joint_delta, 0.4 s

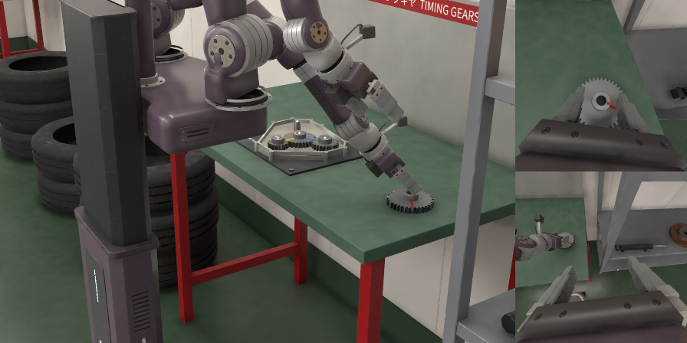R joints 63 -16 36 145 110 35 6, 276 -348 336, 67 -12 -73, 3 -98 18, 94. L joints -43 65 57 19 80 -16 117, 537 -173 57, 65 -23 -73, -34 -94 -1, 59. Torso joints 889. Base. Camera -604 -1395 797, 46 79 -40, 86 -51 -1

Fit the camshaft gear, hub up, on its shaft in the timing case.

L500505496495500502501500 B500500500
